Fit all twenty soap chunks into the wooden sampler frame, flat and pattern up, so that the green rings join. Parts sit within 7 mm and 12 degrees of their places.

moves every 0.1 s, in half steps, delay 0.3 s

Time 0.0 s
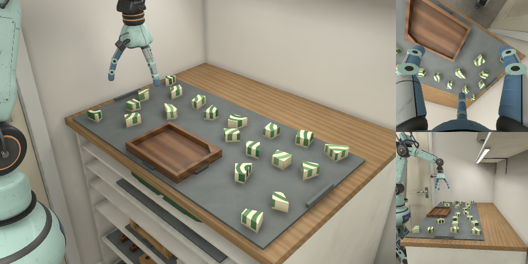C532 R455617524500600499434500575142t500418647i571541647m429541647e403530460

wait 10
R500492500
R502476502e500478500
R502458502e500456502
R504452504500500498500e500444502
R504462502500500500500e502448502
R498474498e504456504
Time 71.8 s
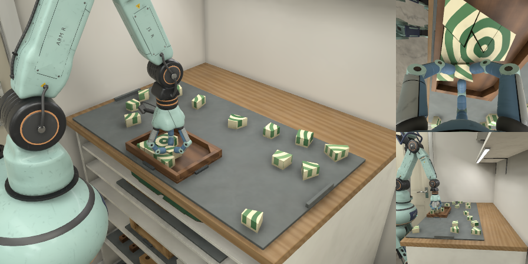C532 R476665495499600500587501550029t500478632i521512633m481510632e444525473

R500498500t500503498i494496496m504499498
R500496500t500501500i499500500m501500500
R500492500t500498500i502501500m498501500
R500486500t500495500i504502500m496502500
R500474500t500491501i507504500m492504500
R502464500t500493500i504503500
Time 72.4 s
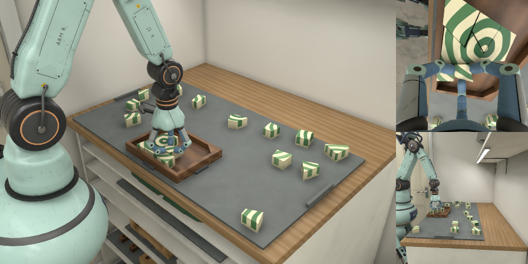C532 R476665495499600500587501550029t500478632i521512633m481510632e444525473

R516468507500492500500m495503501
R535478514500482500500
R564490528500470500500
R592496540500458500500
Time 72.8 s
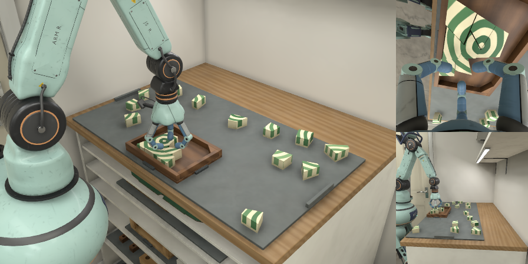C532 R476660495499600500587501550043t500470633i526515633m475513632e440522470

R607500547500450498500
R611500547500448498500
R611500547500446498500
R611500547500446498500
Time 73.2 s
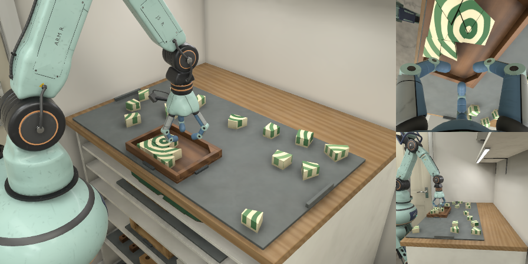C532 R489657500499600500574501567046t500469632i526515633m473515633e445525472

R613500547500446498500
R613500547500448498500
R609500547500448496500
R609500547502448496500
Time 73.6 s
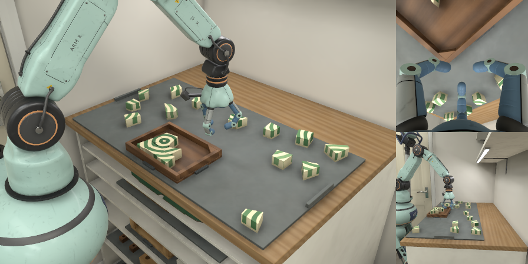C532 R513657510499600500542501591046t500469632i526515633m473515633e459535478

R607500547502448498500
R599502544500452498500
R574508533500466498500
R547514521502478498500
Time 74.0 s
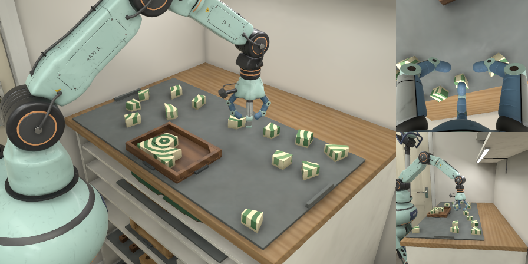C532 R538657521499600499503501600046t500469632i526515633m473515633e472551484

R521510509502490496500
hold
hold
R500510502500500500500t500498501i502501501m498502501
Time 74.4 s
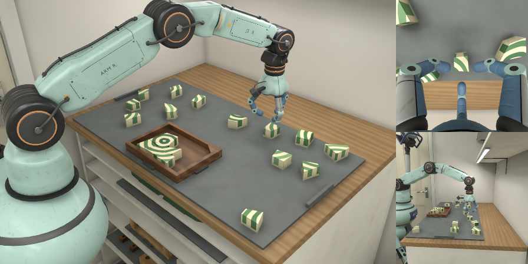C532 R554658528499600499476500597046t500469632i526515633m473515633e482570488

R500524502
R500536500
R500540500
R500532500
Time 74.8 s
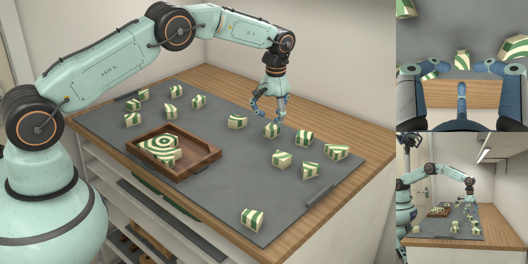C532 R555659528500600500474500597046t500469632i526515633m473515633e482571488

R500520500
R500510500
hold
hold
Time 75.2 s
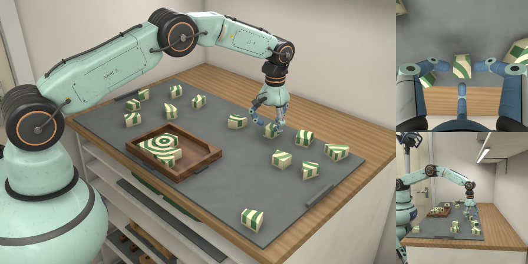C532 R555667528500600500474500597050t500467633i528516634m472517634e484575489

hold
R500502500t500512499i490494499m510494499
hold
hold
Rt500501499i499499499m505497499
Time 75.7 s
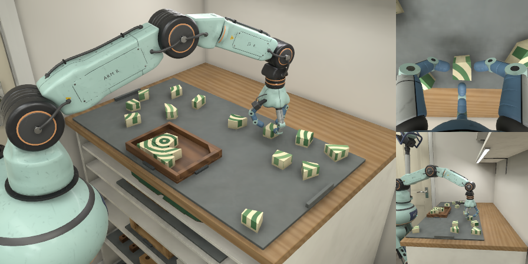C532 R555669528500600500474500597050t500467633i528516634m472517634e484576489

Rt500504497i495496496m504498497
Rt500507496i491494494m508495495
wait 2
R500494500
R500484500
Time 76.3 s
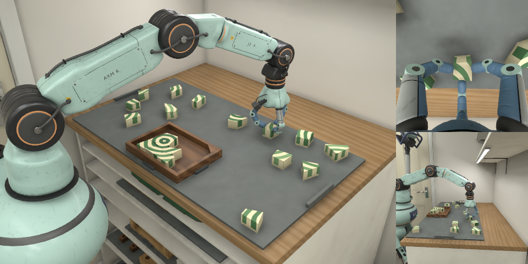C532 R555669528500600500474500597036t500474633i523514634m479512633e484576489

R500466500
R496452500
R482444497
R460448494500502500500
R429468490t500508496i490494494
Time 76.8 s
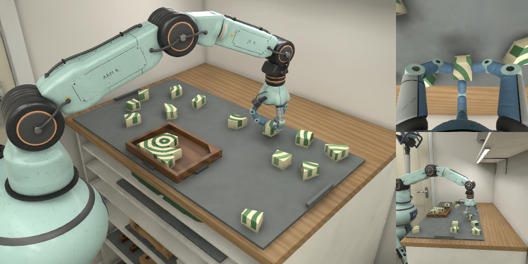C532 R555665528500600500474500597036t500474633i523514634m479512633e483574489

R399488484500504502500
R381498481t500509495i490492494m508495495
R377500480498504502500i489491493m509494494
R375500480498504502500t500510495
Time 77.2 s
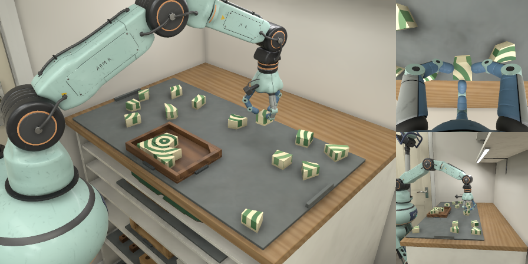C532 R546655527500600500475500597035t500474634i523514634m479512633e476559487

R371500480500504502500
R375500480500504502500
R373500480498504502500
R373500480498504502500
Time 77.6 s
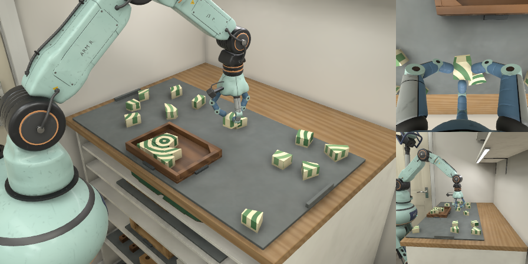C532 R520655523500600500478500598035t500474634i523514633m480512632e461541484

R371500480500504502500
R371502480500506502500
R375502482
R381500483500504502500
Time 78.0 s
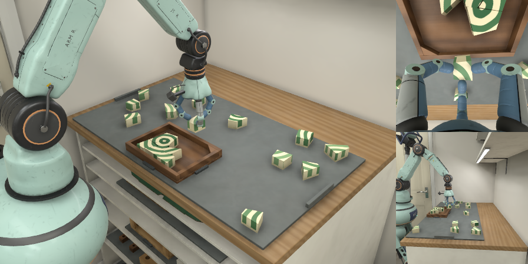C532 R492655518501600499481501598035t500474634i523514633m480512632e447529480

R387502483t500510494i489490493m508494495
R415508487500502502500
R444514493
R474512498500502504500
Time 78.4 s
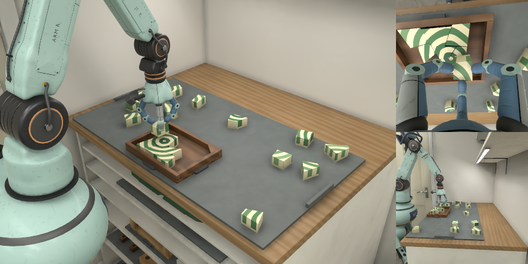C532 R465655514501600500485500599035t500474634i523514633m480512632e433521475

hold
hold
hold
hold
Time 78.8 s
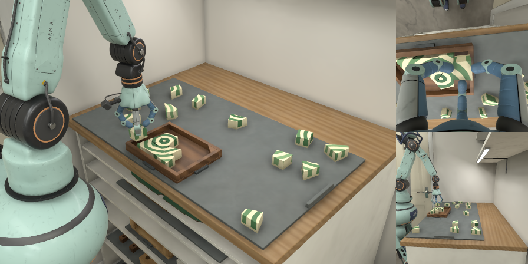C532 R451657512501600500486500599035t500474634i523514633m480512632e428520474

R502504500498502502500
R504508500494504502500
R504510500
R502510500498502500500i490489493m507494496
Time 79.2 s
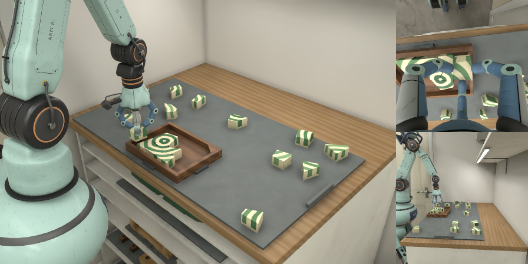C532 R451657512500600500486500599035t500474634i523514633m480512632e428520474

R500508500
R500506500
R502504498
R506504496
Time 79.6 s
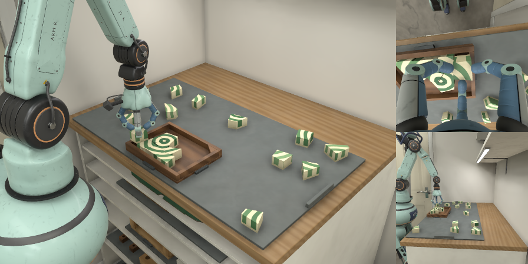C532 R452659512499600497488503599035t500474634i523514633m480512632e430521477

R504504496
R502504498
R500506500
R500508500t500511493m506495497
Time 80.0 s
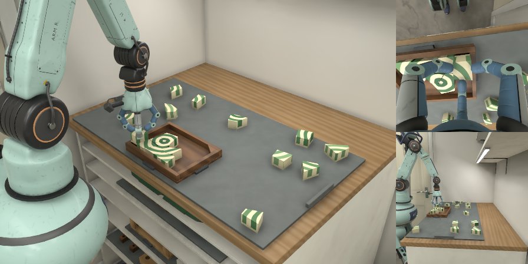C532 R453661512499600497489503599035t500474634i523513633m480512632e431522478

R500508500
R500510500
R498510500
R498510500
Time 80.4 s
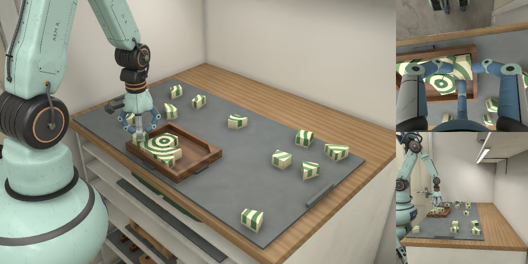C532 R453662511499600497489503599035t500474634i523513633m480512632e432522479

R498510500
R496510500
hold
Rm505495497
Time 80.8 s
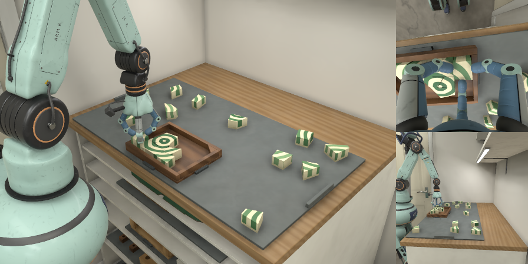C532 R453664511499600497489503599035t500474634i523513633m480512633e433523481

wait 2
Rt500506497i495494497m502497499
R500498500t500499500i500499500m501500500
R500492500t500498500i502501500m498501500
R500486500t500495500i504502500m496503500
R500474500t500494500i505503500m493504500
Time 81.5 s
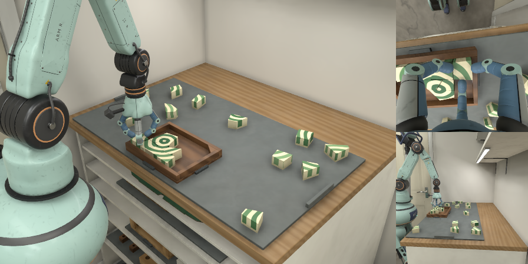C532 R452665511499600497489503599035t500474634i523514634m480512633e433524482

R502464500t500497499i503502499
R514468507500498500500i501501499
R533478518500494500500
R562490534500490500500i499500500
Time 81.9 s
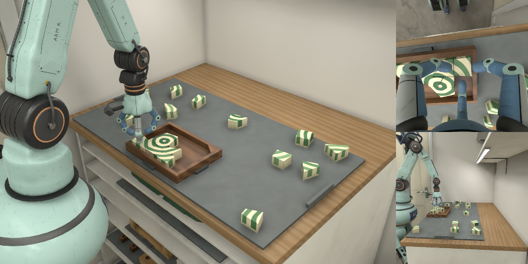C532 R452662511499600497489503599042t500470634i526515634m477514633e431522479

R585498545502488500500
R599500552502486500500
R605500557500484500500
R603500554500484498500
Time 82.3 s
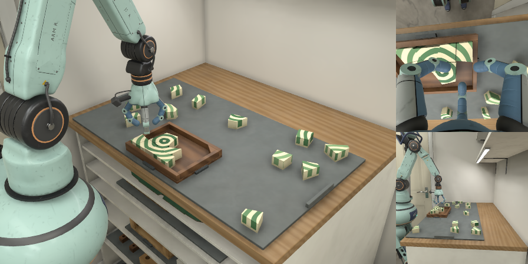C532 R457657514499600497486503599047t500469633i527516633m474516633e432522478

R605500557502484498500
R607500557502484498500
R605500557502484498500
R603500554502486498500
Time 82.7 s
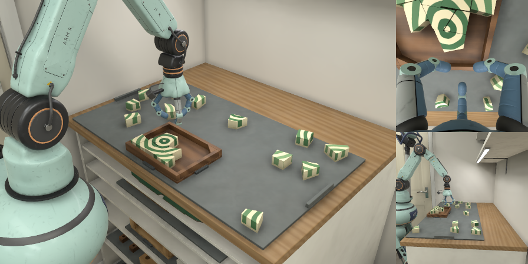C532 R482657527498600497473502596046t500469633i527516633m473516633e444530485

R605500557502484498500
R607500557502484498500
R603500556502486498500
R601500554502486496500
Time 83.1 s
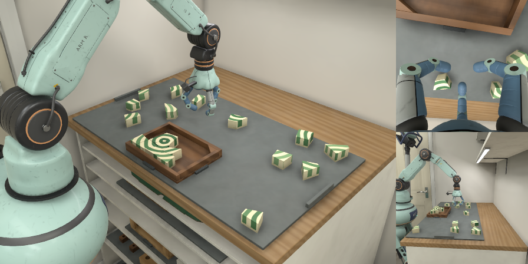C532 R505657539498600498462501593046t500469633i527516633m473516633e456542492

R593502550502486496500
R570508538502488498500
R543516525502492498500
R521510511
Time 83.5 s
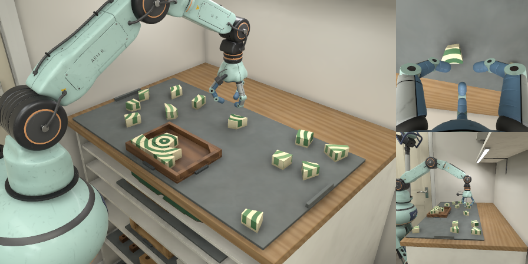C532 R528657551499600499452501588046t500469633i527516633m473516633e468560499

R506504504
hold
hold
hold
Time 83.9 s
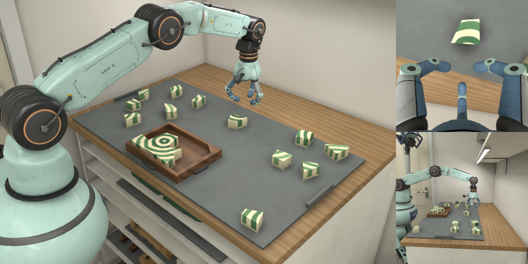C532 R538659557499600499446500584046t500469633i527516633m473516633e474576503

B500498500
B500493500
B500488500
B500483500
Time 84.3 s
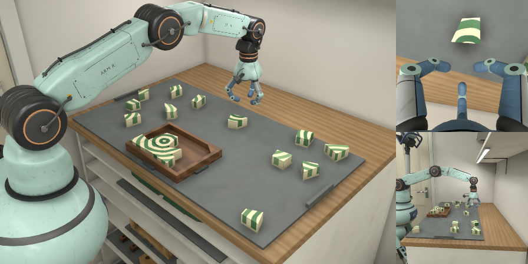C532 R538659557500600500446500584046t500469633i527516633m473516633e474576503

B500479500
B500475499
B500471499
B500468500
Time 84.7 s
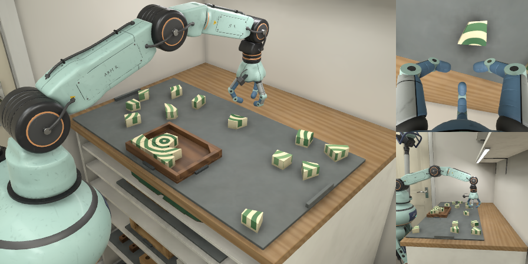C532 R542659554500600500447500585046t500469633i527516633m473516633e477576499

B500466500
B500464499
B500464499
B501464500
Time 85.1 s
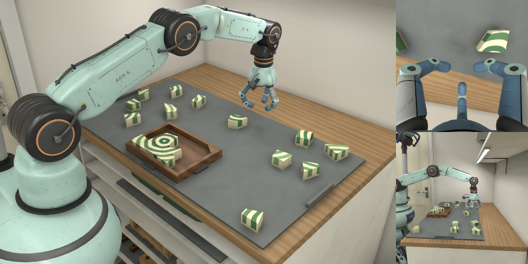C532 R550659545500600500447500585046t500469633i527516633m473516633e486576491

B501463500
B500465500
B500466499
B500469499
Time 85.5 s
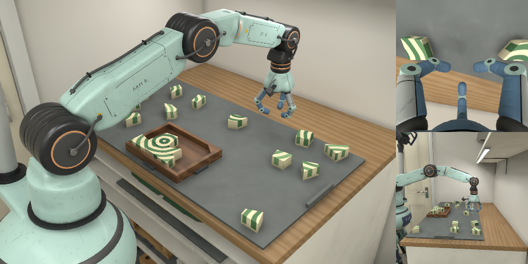C532 R561659533500600500447500585046t500469633i527516633m473516633e497576479

B500471500
B500475500
B500479500
B500484500
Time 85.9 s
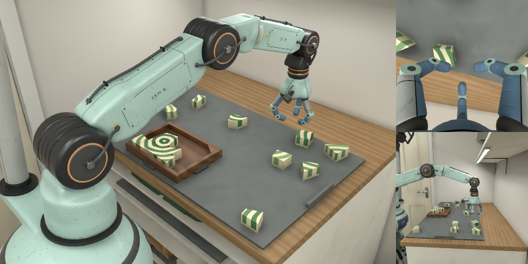C532 R572659522500600500447500585046t500469633i527516633m473516633e507576468

B500488500
B500493500
hold
hold
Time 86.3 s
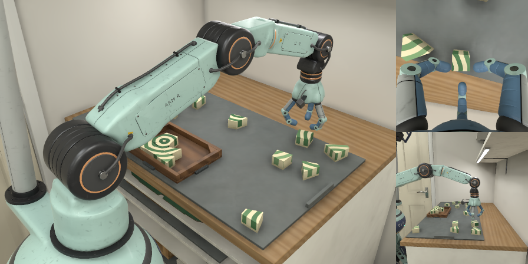C532 R579659515500600500447500585046t500469633i527516633m473516633e514576461

R496512506t500499501i503501502m497501502
R493524510t500495505i505503505m495503505
R496534508
R496538508
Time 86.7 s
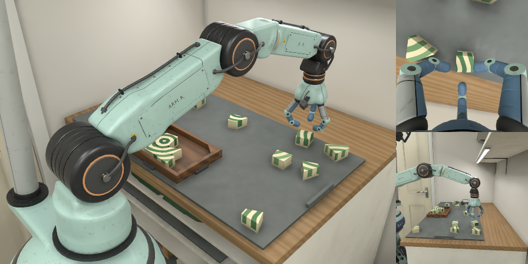C532 R580659514500600500447500585046t500469633i527516633m473516633e515576460

R498532506t500498501
R498522502t500499501
R500510500t500499500
Rt500501500
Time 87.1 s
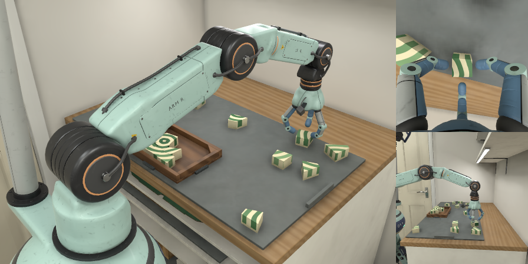C532 R578666516500600500447500585057t500464637i531518638m469519638e515579461

Rt500499500
Rt500500501
Rt500502499i495497495m505497495
R500502500t500510496i499499500m501499500
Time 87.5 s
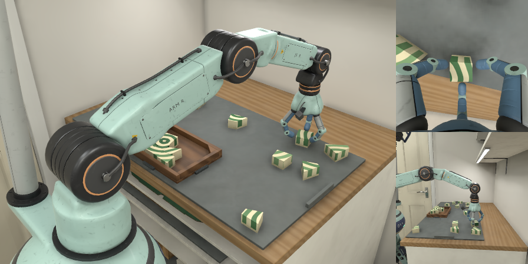C532 R578669516500600500447500585057t500464638i532519638m468519638e515581462

Rt500504498i496497499m504497499
Rt500500498i497498497m503498497
Rt500504498i499499499m501499499
Rt500500501i497498499m503498499
Rt500503500i494497499m506497499
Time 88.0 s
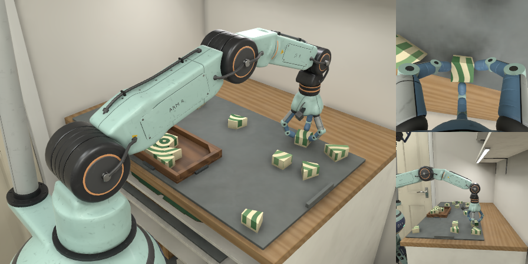C532 R578669516500600500447500585049t500469636i529517636m471517637e515581462

hold
R500500500i495497497m504498497
R500494500t500501498i498498497m502499498
R500484498m501499498
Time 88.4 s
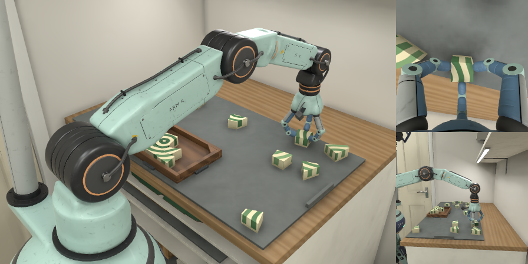C532 R578669516500600500447500585044t500469636i526515635m475515635e515581462

R500466500t500502498
R498452500t500510495i492494496m506496497
R482448501i491493496m509495496
R460450502500504500500t500510495
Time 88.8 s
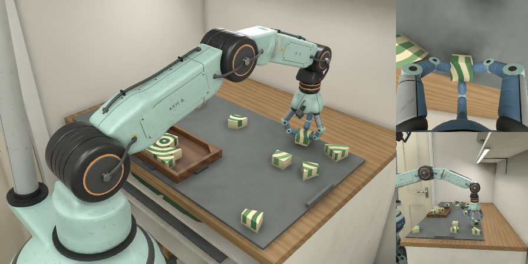C532 R578666516500600500447500585043t500469635i525515633m476514633e515580462

R428468502500508500500i491490495
R400488504500510500500t500509495i491488494m503498498
R379498505500510502500t500510495i491487494m503498499
R375500504498512502500
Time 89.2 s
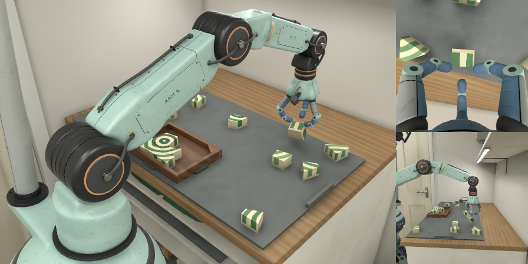C532 R572656516501600500449500586036t500471634i524518633m484509629e512570460

R374500504498512502500m501500500
R374500504500512502500t500508496i493487495m499501501
R374500504500512502500t500507496i494488495m497502501
R374500504500512502500t500506497i495489496m496502502
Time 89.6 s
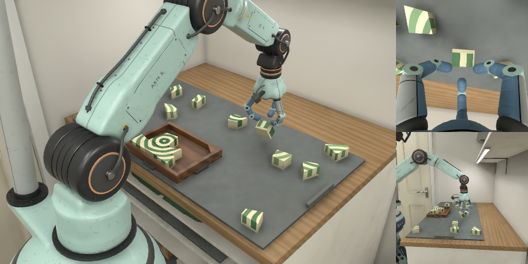C532 R546655517501600500456501590033t500471634i523518634m486508628e499552459

R375500504500512502500i495490496
R375498504500512502500t500505497i495491496m497502501
R375498504500512502500
R374500504498512502500t500506497
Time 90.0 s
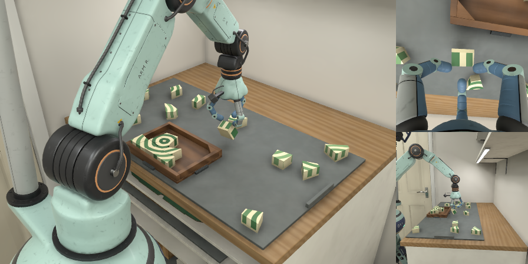C532 R519655518501600500464500593036t500471634i524517634m484509630e485541458

R371500506498512502500t500507497i494490495m501499500
R373500506500512502500t500508496i493489494m503498499
R377500504500510502500t500509496i492489494
R388500503500510502500
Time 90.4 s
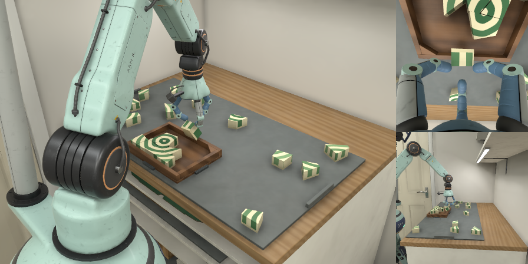C532 R491655519501600499473501596038t500471634i525516634m482511630e472535458

R418508503500508502500t500508496
R446516503
R476512503500502502500i493489495
R494504502t500506498i495491496m498501501
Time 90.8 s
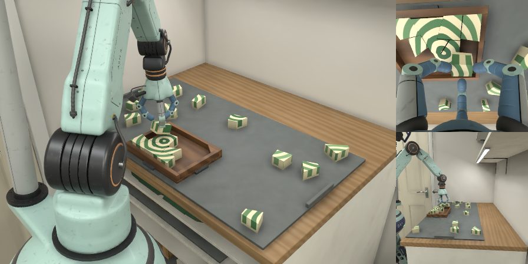C532 R466655520501600499481501598036t500471634i525516634m484509629e460532458

R500500500t500504498i496493497m496502502
R500500500500500502500
hold
Rt500505498
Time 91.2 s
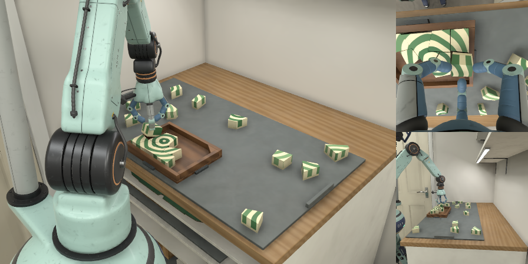C532 R461657520501600499483501599036t500471634i525516634m484509629e458533459

hold
R498502500502500500500
R496504498504498502500
R494504498t500506497
R496504498i495493496m500500499
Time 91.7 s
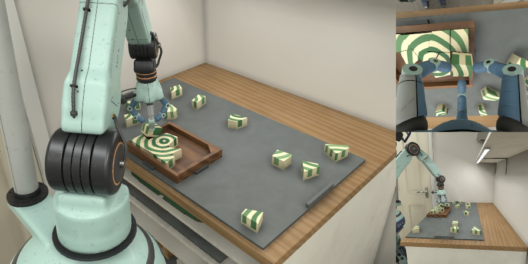C532 R461658520500600499483501599038t500470634i525516634m481511631e458533460

R496504500500498500500
R498502502
R500502504i495492496m501500500
R502500506
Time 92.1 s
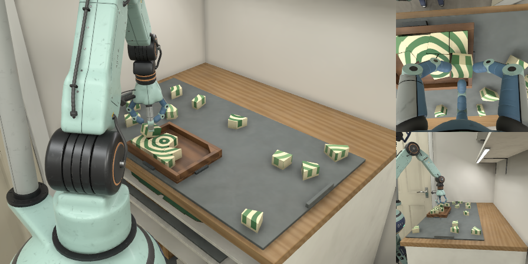C532 R460658520499600501482499598038t500471634i525516634m481511631e458532459

R502500506i494492496
R502502506
R504504504
R506506502
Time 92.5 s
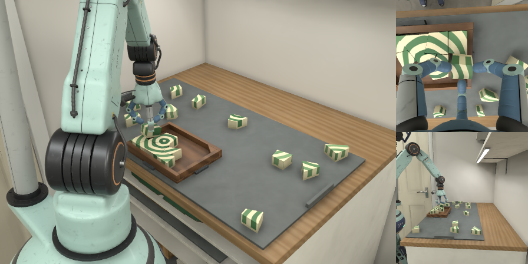C532 R460659520499600501481499598038t500471634i525516634m481511631e458533460

R506506502
R506504502
R508504502
R508504502
